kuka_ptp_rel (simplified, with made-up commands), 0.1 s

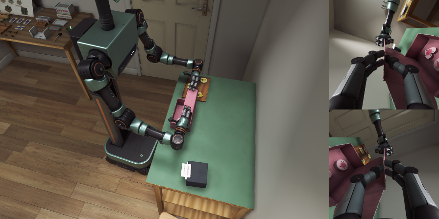R joints 20 6 66 95 -98 -76, 502 -57 210, -9 100 -1, 29 3 96, 0, tips 0 -7 145, 12 7 146, -12 7 146. L joints 10 13 79 103 -88 -75, 489 100 211, 9 -100 0, -28 -3 -96, 0, tips 0 8 145, 12 -6 146, -12 -6 146. Torso joints 800. Base. Camera 686 -850 1261, -23 56 -79, 94 34 -3

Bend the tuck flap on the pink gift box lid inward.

R: PTP_REL {A1 -0.12, A2 -0.06, A3 0.52, A4 0.01, A5 0.12, A6 2.66}
L: PTP_REL {A1 0.12, A2 0.21, A3 0.44, A4 -0.03, A5 -0.16, A6 3.34}
